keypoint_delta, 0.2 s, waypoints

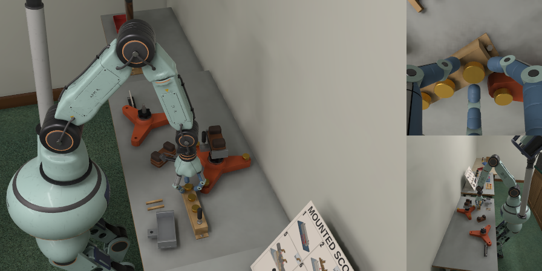R -39 1177 1041, 0 100 0, 74 0 68, 39, tips 0 -28 146, 24 14 147, -24 14 147. Base. Camera 1237, 1 67 74, 100 -1 0

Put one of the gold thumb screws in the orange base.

R500500500506500506493500494t500504500i497498499m503498499
